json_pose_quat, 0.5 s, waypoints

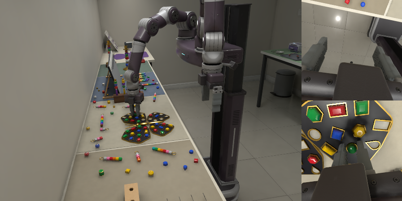R 432 63 21, 0 -1 -100, 90 -43 0, 22. L 163 492 240, 0 0 -100, 0 -100 0, 94. Base. Camera 470 1239 599, -10 -91 -40, -99 14 -6
{"right": {"position": [0.432, 0.063, 0.021], "rotation": [0.002, 0.846, 0.534, -0.003], "gripper": 0.022}, "left": {"position": [0.163, 0.492, 0.240], "rotation": [0.002, 1.000, 0.000, 0.000], "gripper": 0.094}, "base": [0.000, 0.000, 0.000]}

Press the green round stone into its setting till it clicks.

{"right": {"position": [0.446, 0.056, 0.033]}, "left": {"rotation": [0.001, 1.000, 0.000, 0.000]}}
